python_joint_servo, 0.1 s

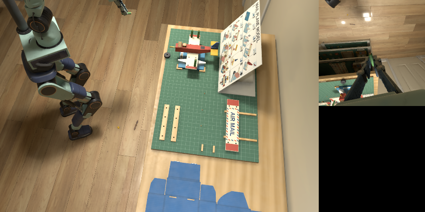R joints 29 5 31 124 -18 34 36, 476 -27 986, 32 -12 -94, 36 93 1, 11. Torso joints 311. Base. Camera 104 -1308 2176, 21 46 -87, 90 -43 -1
arm.servo_j([0.502, 0.092, 0.540, 2.168, -0.314, 0.594, 0.631])
arm.gripper.move(0.011)
torso.move(0.311)
base.move(0.000, 0.000, 0.000)

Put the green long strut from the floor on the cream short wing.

arm.servo_j([0.497, 0.102, 0.537, 2.174, -0.330, 0.581, 0.647])
arm.gripper.move(0.007)
torso.move(0.338)
